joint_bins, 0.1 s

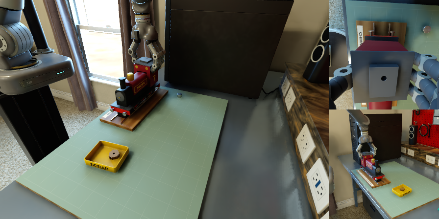R joints -33 20 11 106 -23 61 23, 449 348 186, 5 1 -100, 99 14 5, 79, tips 0 -56 176, 30 46 178, 0 47 178, -30 46 178. Torso joints 773. Base. Camera 938 -273 456, -44 71 -55, 84 54 2

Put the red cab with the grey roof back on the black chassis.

128 129 128 129 128 126 129 106 128 128 128 128 128 128 128 128 128 128 128 128 128 128 128 128
